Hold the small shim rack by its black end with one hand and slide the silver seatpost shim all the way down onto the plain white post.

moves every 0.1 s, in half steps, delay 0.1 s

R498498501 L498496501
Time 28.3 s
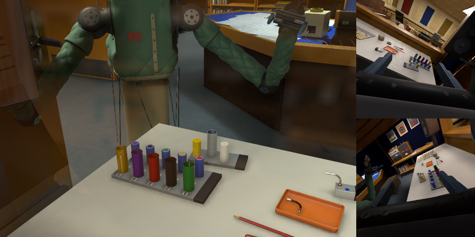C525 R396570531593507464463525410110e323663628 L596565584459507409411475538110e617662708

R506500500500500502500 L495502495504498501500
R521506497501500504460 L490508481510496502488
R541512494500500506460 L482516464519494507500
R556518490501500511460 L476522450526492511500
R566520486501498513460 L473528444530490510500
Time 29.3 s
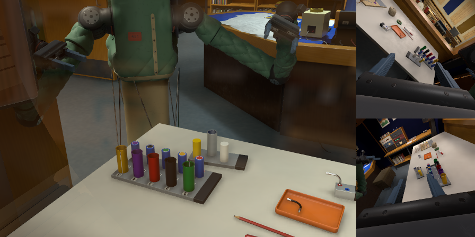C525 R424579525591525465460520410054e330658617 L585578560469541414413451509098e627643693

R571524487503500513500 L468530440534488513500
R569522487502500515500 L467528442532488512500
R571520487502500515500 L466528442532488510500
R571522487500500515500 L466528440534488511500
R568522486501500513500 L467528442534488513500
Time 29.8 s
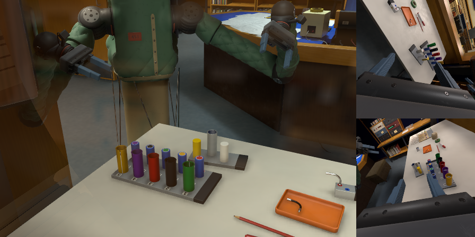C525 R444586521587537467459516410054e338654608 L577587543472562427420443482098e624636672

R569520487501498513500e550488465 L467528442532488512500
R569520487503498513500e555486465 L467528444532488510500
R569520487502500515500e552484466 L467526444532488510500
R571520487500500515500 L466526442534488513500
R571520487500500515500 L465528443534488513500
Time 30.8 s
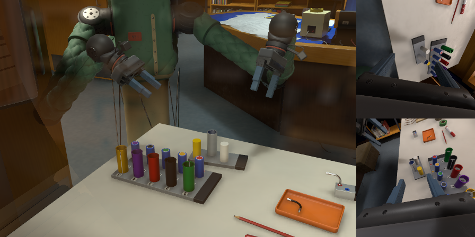C525 R482600512575559470457509410054e364644591 L560606512466589470441455433098e603625632

R569522489501500513500 L471540453532488512500e466456446
R568524486501500513500 L470544455532488512500e463456445
R566528486502500515500 L472546458532488512500e458460446
R567530488502500515500 L471550460532488512500
R567532488501498513500 L475554462532488510500e436478442
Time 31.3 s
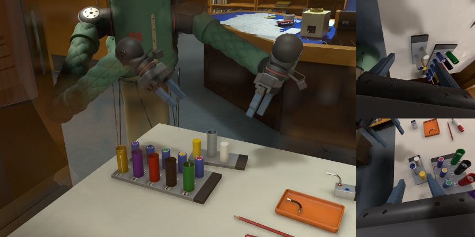C525 R501608507566569472457505410054e379638585 L553619499458590493454472416098e594615620

R563534487501498513500 L474558466532488510500e440472445
R563538489500500515500 L477556469532488512500e434472444
R554538491501500513500 L482554475530488512500e427480446
R545534493501500511500 L482548481527490509500
R533530494502500509500 L487540488521492505500
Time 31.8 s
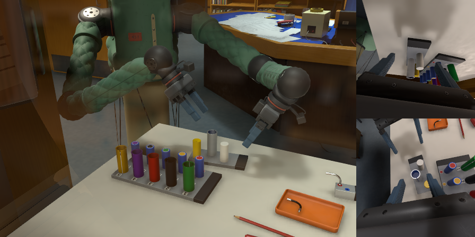C525 R517619504558577474457501410054e392634582 L548635491448584515465494407098e580610609

R523522498500500506500 L489528493514494503500
R510512501499500504500 L494512499508496502500
L494502500
hold
hold
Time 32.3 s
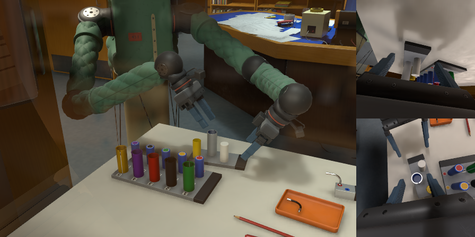C525 R520622503556579474458500409054e395633582 L547639490446582519467500405098e576610606

hold
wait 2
R498492501
R497492503
hold
hold
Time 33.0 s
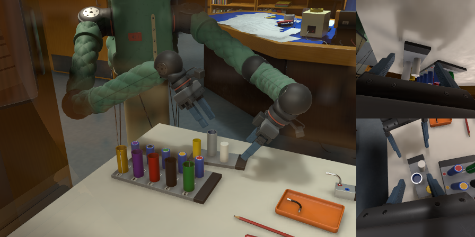C525 R520622503556579474457500409054e395633581 L547639490446582519467500405098e576610606

L497498503500500500494
R502502499 L495504505
R507510498 L492514506
R511520497e523512506 L488526505
R512526495 L486532507
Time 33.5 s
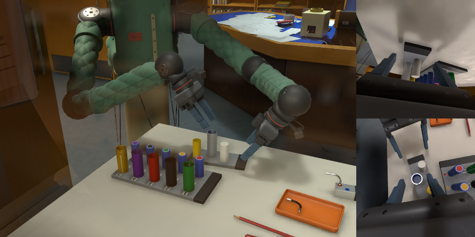C525 R521624503556579474458500409054e397634582 L546642490446582519467500405092e576612607

R512530495 L486532507
R508530494 L488528505
R507534498 L488520505
R504534499 L490512506498500500460
R504530499500498500500 L495504505498500500460
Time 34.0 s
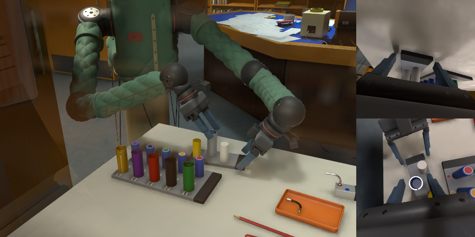C525 R525633501556579474458500409054e398637584 L544650491446582519467500405092e575616608

R502524500 L497498503500498500460
R500518502 L498496501500498500460
R498510501 L498496501500500500490
R498504500 L499496504500500500490
L497496503500500500490
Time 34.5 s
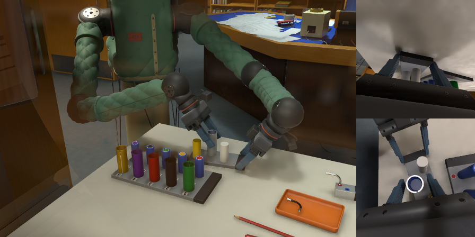C525 R525639501556579474458500409054e398639584 L543651491446582518468500405074e576616608

hold
R499496504500500500460
R497496503500500500460
R498496501500500500460
R498496501500500500467
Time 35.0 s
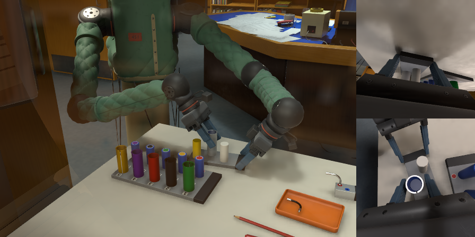C525 R525639501556579475458500409031e398639585 L543651491446582518468500405074e576616608

hold
hold
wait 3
R498484501
R498470501
R498454501e518484494
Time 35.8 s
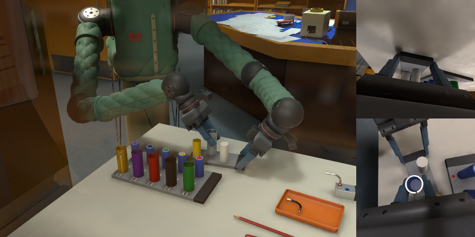C525 R525637501556579475458500409031e399638584 L543651491446582518468500405074e576616608

R499446504
R499438504
R500436502
R503440495
R512448485
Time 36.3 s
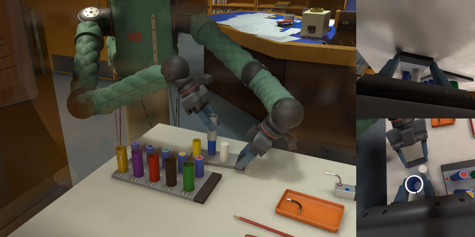C525 R526622500556579475458500409031e401630581 L543651491446582518468500405074e576616608

R523470473
R530488462
R530504464 L500496502
R524508471e549488502
R513514483
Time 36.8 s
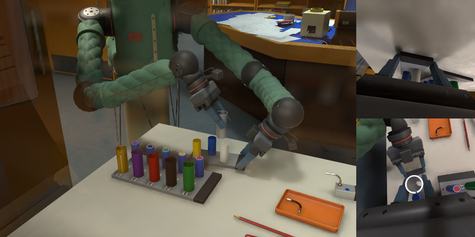C525 R533620491556579475459500409031e411623579 L543651491446582518468500405074e576616608

R503512495 L497496503
R498506500
hold
L497496503
hold
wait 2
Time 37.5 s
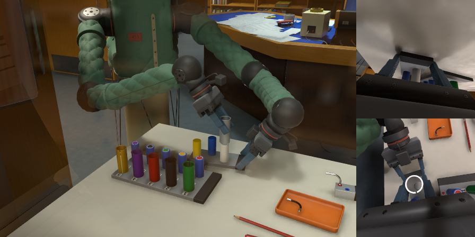C525 R534623490556579475458500409031e412624579 L543651491446582518468500405074e576616608

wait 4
R497500503
R497504503
R498506501
R498506501
R498506501
R498506501
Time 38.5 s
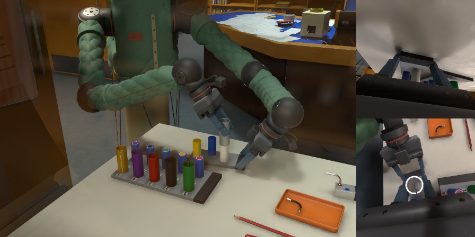C525 R534625490556579475458500409031e411625580 L543651491446582518468500405074e576616608

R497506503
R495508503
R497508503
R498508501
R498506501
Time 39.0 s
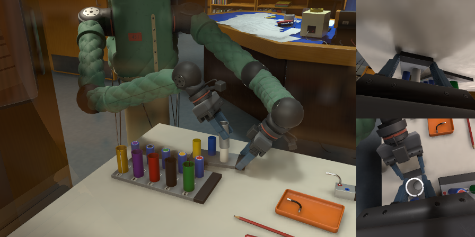C525 R534628490556579474458500409031e411627580 L543651491446582518468500405074e576616608

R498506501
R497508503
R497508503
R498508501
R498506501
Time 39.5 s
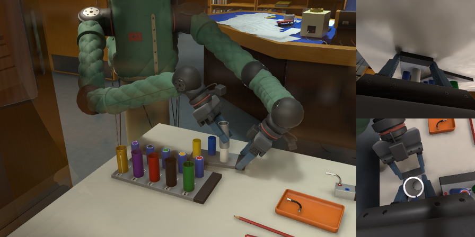C525 R534631490556579474458500409031e411628581 L543651491446582518468500405074e576616608

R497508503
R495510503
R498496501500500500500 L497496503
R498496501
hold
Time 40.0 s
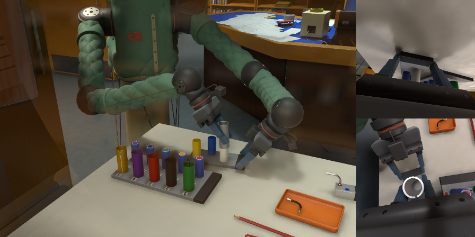C525 R534631490556579474458500409031e411628581 L543651491446582518468500405074e576616608

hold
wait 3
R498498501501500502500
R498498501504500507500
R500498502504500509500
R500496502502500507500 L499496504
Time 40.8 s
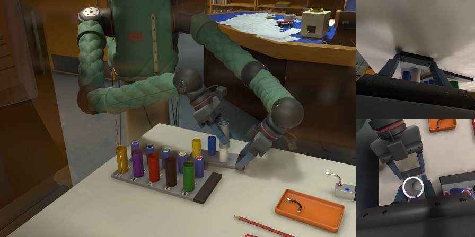C525 R534631490553581476458500409031e412626580 L543651491446582518468500405074e576616608

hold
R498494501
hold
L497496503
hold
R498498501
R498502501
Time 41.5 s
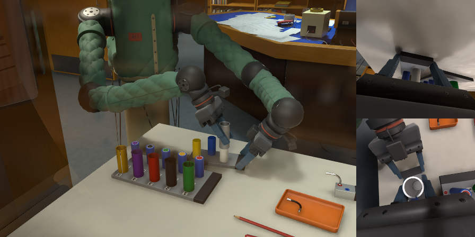C525 R534631490551583477458500409031e413625580 L543651491446582518468500405074e576617608

R498506501
R498508501
R498508501
R498506501
R498506501
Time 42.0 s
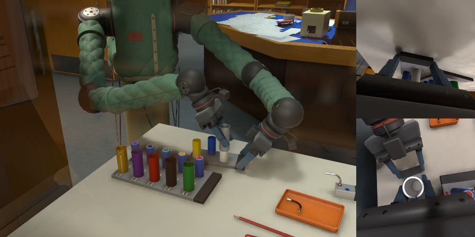C525 R534634490551583477458500409031e412626580 L543651491446582518468500405074e576617608

R498508501
R498508501
R498506501
R497506503
R497508503
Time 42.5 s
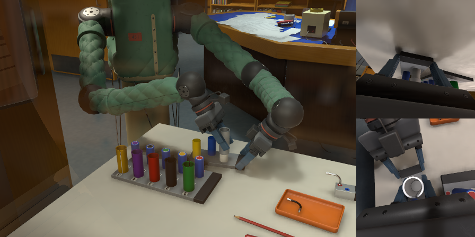C525 R534637490551583477458500409031e412627581 L543651491446582518468500405074e576617608

R498508501
R498508501
R498508501
R498508501
R498506501
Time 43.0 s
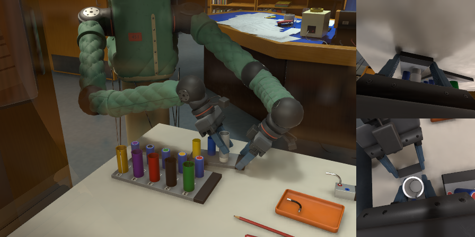C525 R534640490551583477458500409031e412629581 L543651491446582518468500405074e576617608

R498506501
R498508501500500500500
R498508501
R498506501
R498506501
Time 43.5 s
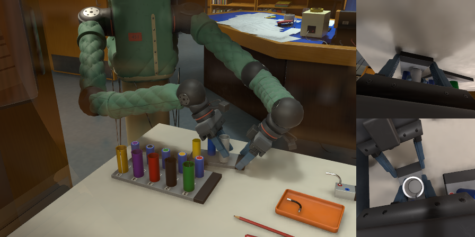C525 R534643490551583477458500409031e412630582 L543651491446582518468500405074e576617608

hold
hold
R498496501
hold
hold
L499496504
R497496503
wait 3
R498496501500500500523
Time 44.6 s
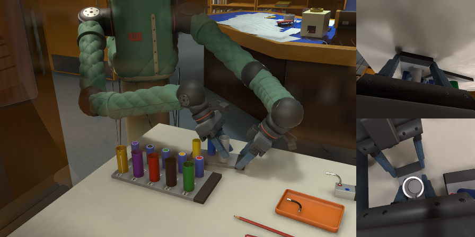C525 R534643490551583477458500409031e412630582 L543651491446582518468500405074e576617608

hold
hold
hold
R497494503
R497484503
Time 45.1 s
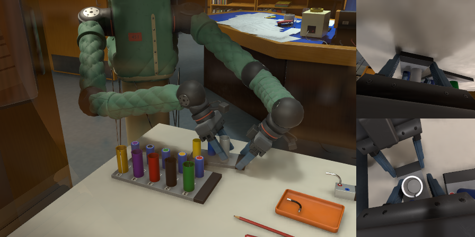C525 R534643490551583477458500409054e412630582 L543651491446582518468500405074e576617608

R497472503 L497496503500500500521
R495456503
R490442506
R484434506
R479432509 L498490501
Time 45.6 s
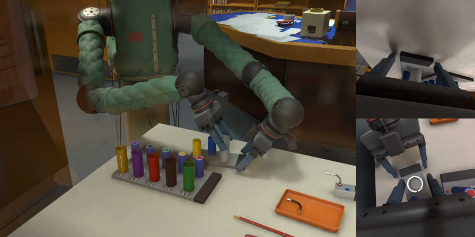C525 R532632491551583477458500409054e410625579 L543651491446582518468500405095e576617608

R477434510 L500472500
R476438512e501484494 L504448501
R476444512 L508422500
R478454513 L511404499
R481462510 L509402498
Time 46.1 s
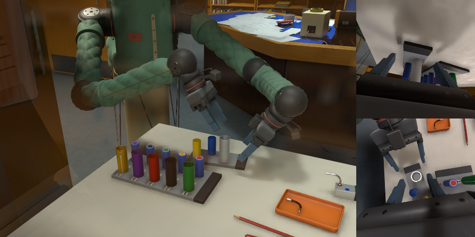C525 R527618494551583477458500409054e406621577 L546636490446582518468500405095e577609607

R486476507 L506418500
R493488504 L506438500e485444480
L504456501e486452482
L503478503
R500496502
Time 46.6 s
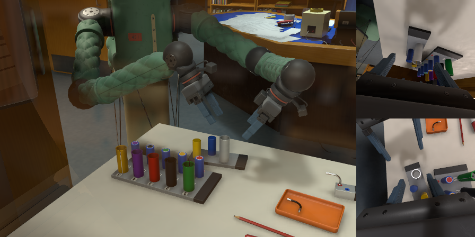C525 R525615494551583477458500409054e405620577 L547622490446582518468500405095e579600605

L497496503
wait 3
L497494505
L495492505
L495494505
hold
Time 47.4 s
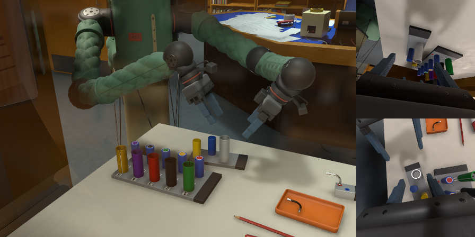C525 R525615494551583477458500409054e405620577 L547621490446582518468500405095e579600606

hold
hold
hold
hold
hold
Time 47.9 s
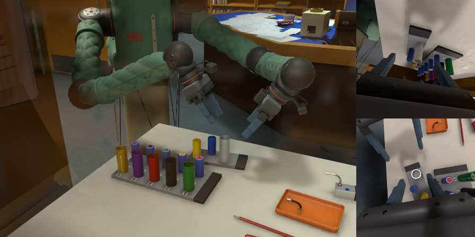C525 R525615494551583477458500409054e405620577 L547621490446582518468500405095e579600606

hold
hold
hold
hold
hold
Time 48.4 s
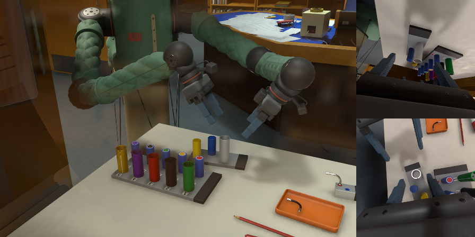C525 R525615494551583477458500409054e405620577 L547621490446582518468500405095e579600606

done
